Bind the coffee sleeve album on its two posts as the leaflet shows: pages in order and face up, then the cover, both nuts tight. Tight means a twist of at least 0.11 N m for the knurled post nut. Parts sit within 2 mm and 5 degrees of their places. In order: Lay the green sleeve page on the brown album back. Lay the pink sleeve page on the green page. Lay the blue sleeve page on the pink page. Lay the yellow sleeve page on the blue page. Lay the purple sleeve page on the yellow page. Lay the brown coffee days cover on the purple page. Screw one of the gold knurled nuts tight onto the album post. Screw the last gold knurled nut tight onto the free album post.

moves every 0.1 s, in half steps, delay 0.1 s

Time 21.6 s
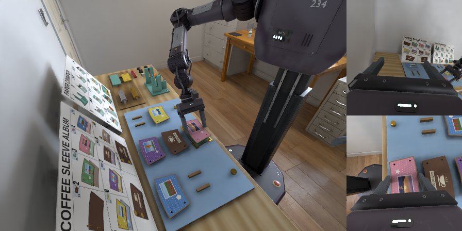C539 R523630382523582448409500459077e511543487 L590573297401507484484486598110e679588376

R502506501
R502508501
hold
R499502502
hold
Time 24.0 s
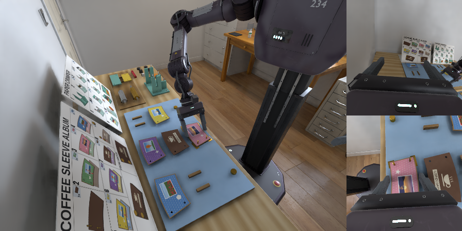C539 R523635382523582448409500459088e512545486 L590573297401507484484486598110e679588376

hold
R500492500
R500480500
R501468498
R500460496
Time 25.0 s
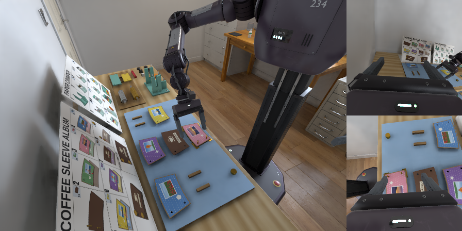C539 R517624367523582447409500459094e507546475 L589573297402507484483486598110e679589376

R464496406496500498500
R464496408
R464496408498500499500
R466496409496500500500
R464496408496500500500
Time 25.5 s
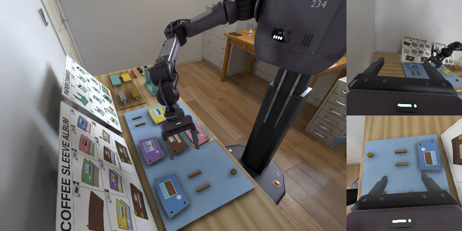C539 R507623343525580445409501459094e504550455 L590573297402507484484486598110e679588376

R463498410
R464500408498500499500
R468504418
R474512434497502501500
R482518457
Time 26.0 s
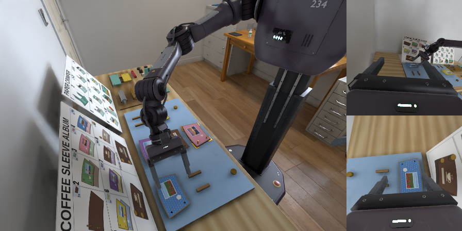C539 R497625317526578444409501459094e510548422 L590573297402507484483486598110e679588376

R491522481
R495516496
hold
R500500504
hold
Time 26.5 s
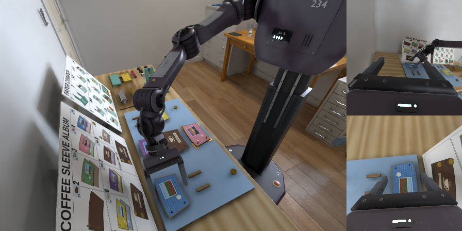C539 R495629314525578443409500459094e513549416 L590573297401507484484486598110e679588376

hold
hold
hold
R502498505
hold
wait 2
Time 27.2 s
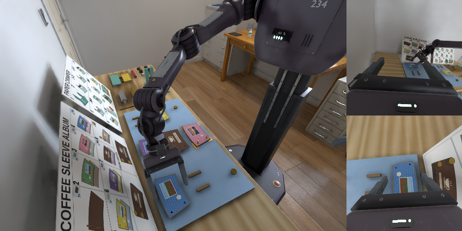C539 R496629314525578443409500459094e513549416 L590573297401507484484486598110e679588376

R500510504
R501520507498498499500
R502524505
R501520503
R503510503
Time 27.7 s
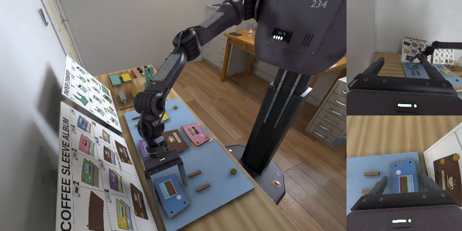C539 R495633315526578443409500458094e515551414 L590573297401507484484486598110e679588376

hold
hold
R500498504500500500474
hold
hold
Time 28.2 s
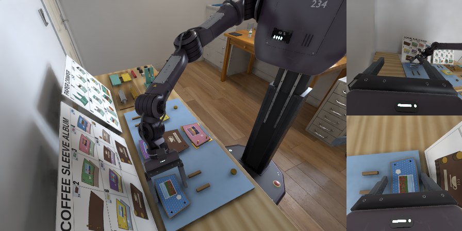C539 R495634315526578443409500458094e515551414 L590573297401507484484486598110e679588376

hold
hold
hold
hold
hold
R501484503
